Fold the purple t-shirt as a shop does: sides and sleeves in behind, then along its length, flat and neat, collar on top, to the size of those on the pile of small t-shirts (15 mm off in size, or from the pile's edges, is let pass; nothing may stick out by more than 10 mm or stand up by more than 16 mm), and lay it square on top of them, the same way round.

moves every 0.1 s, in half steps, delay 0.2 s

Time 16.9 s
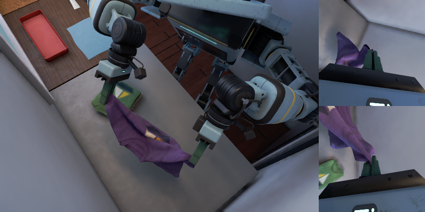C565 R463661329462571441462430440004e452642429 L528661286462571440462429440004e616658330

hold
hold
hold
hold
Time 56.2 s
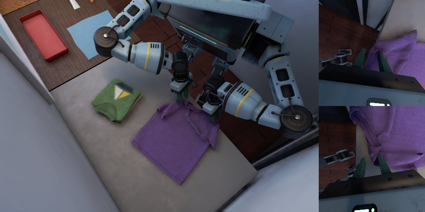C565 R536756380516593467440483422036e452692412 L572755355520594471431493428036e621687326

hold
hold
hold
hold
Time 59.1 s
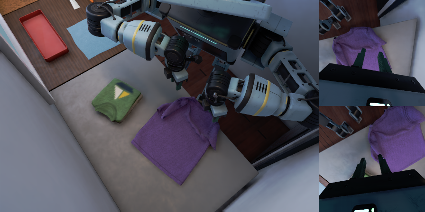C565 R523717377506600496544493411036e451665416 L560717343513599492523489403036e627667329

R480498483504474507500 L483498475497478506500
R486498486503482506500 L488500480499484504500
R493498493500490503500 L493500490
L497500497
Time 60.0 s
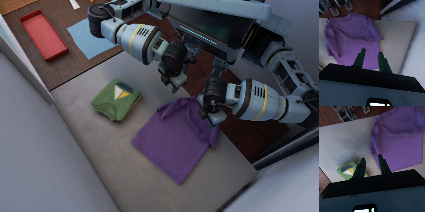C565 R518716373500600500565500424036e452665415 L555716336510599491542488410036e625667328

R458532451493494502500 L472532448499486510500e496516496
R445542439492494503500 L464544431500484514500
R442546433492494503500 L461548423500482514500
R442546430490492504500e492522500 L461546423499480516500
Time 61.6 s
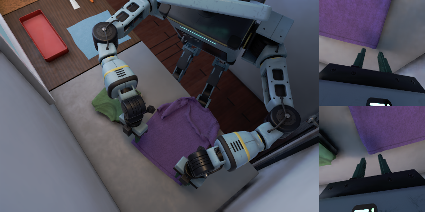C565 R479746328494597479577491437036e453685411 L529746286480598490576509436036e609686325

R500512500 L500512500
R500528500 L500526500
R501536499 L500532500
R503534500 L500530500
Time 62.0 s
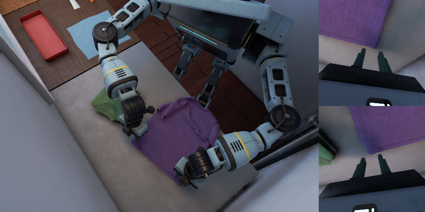C565 R479747328493597478577491437036e453685411 L529747286480597489577509436036e609687325

R500534503 L500532500
R499530501 L500530500
R500518500 L500518500
hold
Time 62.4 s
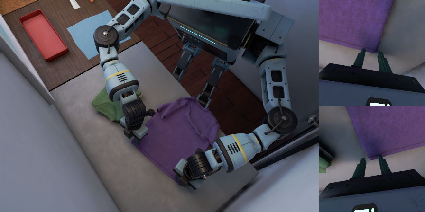C565 R479755328493597478577491437036e453689411 L529754286480597490577509436036e608690325

hold
R500500500
hold
R500502500 L499502499
R500504500
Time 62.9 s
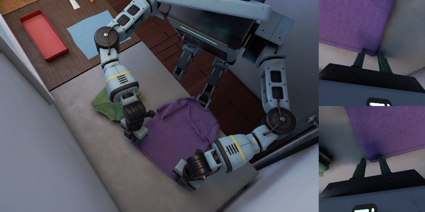C565 R479757328493597478577491437036e454691411 L529756286480597489577509436036e608691325

R500504500 L500504500
R499504499 L500504500
R500504497 L500506500
R501504499 L499506499
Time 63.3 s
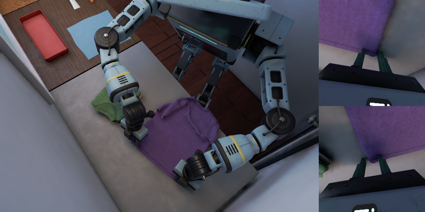C565 R479758328493597478577491437036e454691411 L529757286480597490577509436036e608692325

R500504500
R499506499 L499506499
hold
R500504497
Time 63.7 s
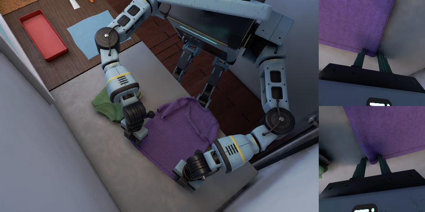C565 R479758328493597478577491437036e454691411 L529757286480597489577509436036e608692326

L499506499500500500500
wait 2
R500502500500500500497 L499504499500500500497
hold
R499502499500500500497 L497504500500502500497
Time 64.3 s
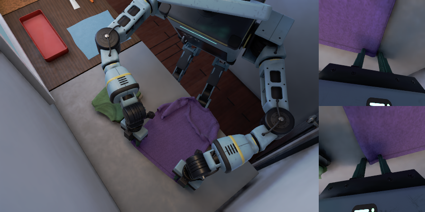C565 R479759328493597478577491436036e454692410 L529757286480597489577508437036e607692326

hold
R500502497500500500497 L497504500501500501497
R501504499
R500504500500500500497 L499504501500500500497
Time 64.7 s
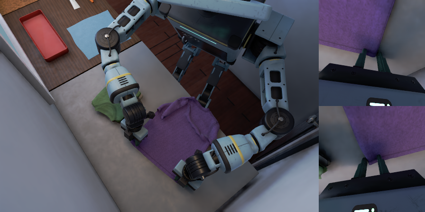C565 R479759328493597479577491436030e454692410 L529757285481598489577508436031e607692326

hold
R499504499500500500497 L499504501501500501497
L497506500
R501504499500500500497 L497506500500500500497
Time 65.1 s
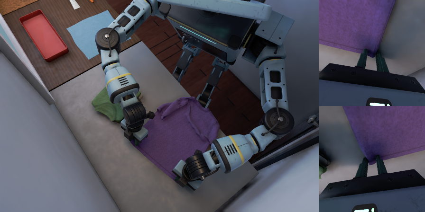C565 R479759328493597479577492436025e454692410 L529757285481598489577508437025e607692326

hold
R500504500500500500497 L499504501500502500497
hold
R499506499500500500497 L500506500501500501497
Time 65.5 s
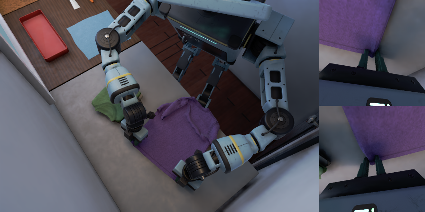C565 R479759328493597479577492436019e454692410 L529757285481598489577508437020e607692326

hold
R497504500500500500497 L501506499500500500497
hold
R497504500500500500497 L501506499499500499497
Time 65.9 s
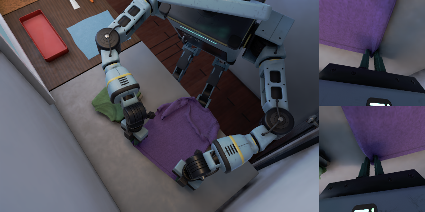C565 R479759328493597478577491437014e454692410 L528757286480597490577509436015e607692326

hold
R497506500501500501497 L503506497500500500497
hold
hold
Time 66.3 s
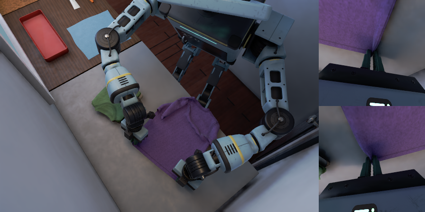C565 R479759328493597478577491437008e454692410 L528757286480597489577509436009e607692326

L501506499500500497500
hold
hold
R496498499 L500502494
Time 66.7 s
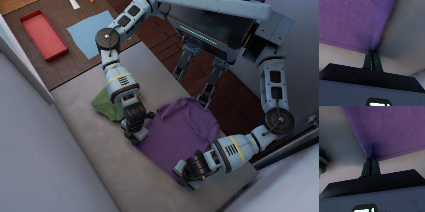C565 R479759328493597478577491437004e454692410 L528757286480597490576509436004e607692326

R494492494501502499500 L500496492
R491490489 L497492486
R490488487 L495490482
R488492486 L494494480
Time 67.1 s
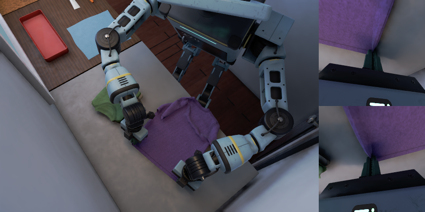C565 R479758327493597479577491436003e455692410 L528757285480598490577509436003e607692326

R487496482 L493498479
R488500480 L491500478
R487502479 L490500476499498499500
R486502478 L488500475
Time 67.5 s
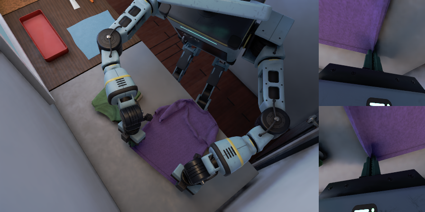C565 R477757324494597479576491436003e457691409 L527756281480598490576509436003e603692326

R487500476 L487502473
R487500479 L488502478
R491500483 L491502486
L497500492
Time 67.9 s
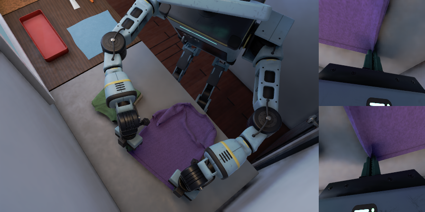C565 R474757319494598479576491436003e461692406 L524756275481598489577508437003e596693327

hold
hold
hold
hold
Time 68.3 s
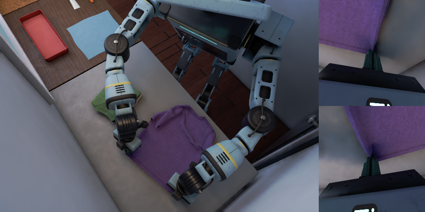C565 R473757317494597479576491436003e464693404 L523756273481598489577508437003e593694328

L500500500500500500531
hold
hold
hold
hold
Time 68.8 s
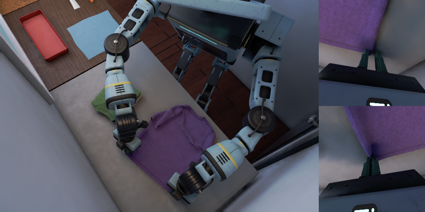C565 R473757317493597479576491436003e463693404 L523756273481598489577508437026e593694328

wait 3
L501484499
L503466500
L506450503
L510444507e523466494
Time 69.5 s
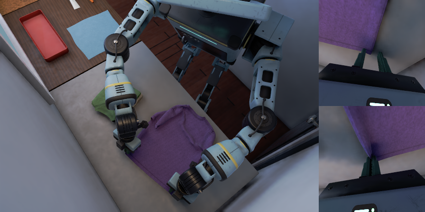C565 R473757317493597479576491436003e463693404 L523755273481598489577508437034e593693328

L513454510500504497500
L516470515500506492500
L516482521500506489500
L519482524500506489500
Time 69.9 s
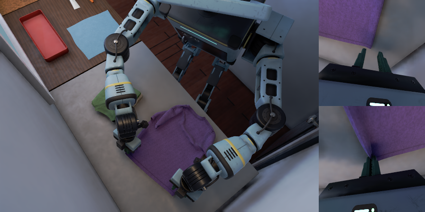C565 R473757317493597479576491436003e463693404 L525743275482598489576507435034e597687326

L522482529500508492500
R500500500 L522482535500508492500
L525486541501508490500
L526486545501508490500e530480498
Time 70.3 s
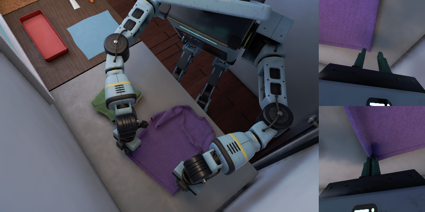C565 R473757317493597479576491436003e463693404 L530739281489599489573501431034e601684326

L528486549501506490500
L531488555500506489500
L531490560500508489500
L533490563501508490500
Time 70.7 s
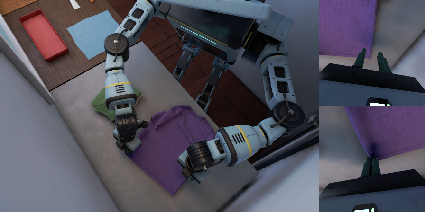C565 R473757317493597479576491436003e464692404 L536736291496599490569495428034e608680325

L536492569501506490500
L536492574501506490500e531484502
L538494579501508490500e530484504
L539494583501508490500e530490504
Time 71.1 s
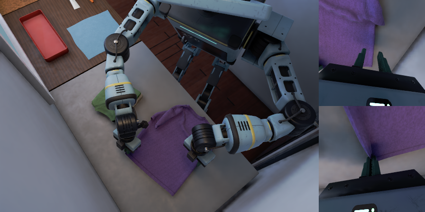C565 R473757317493597479576491436003e464692404 L543735306503599489564490424034e616678326

L541494587501506490500e528490502
L542498588501506490500e523492505
L535498576500506492500
L526500556501504493500
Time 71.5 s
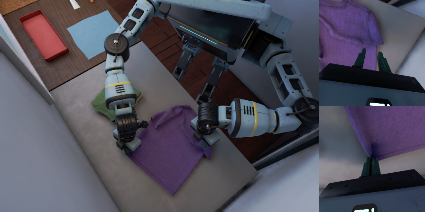C565 R473757317493597479576491436003e464692404 L552733324510599489559485421034e623675326

L513500530
hold
hold
hold
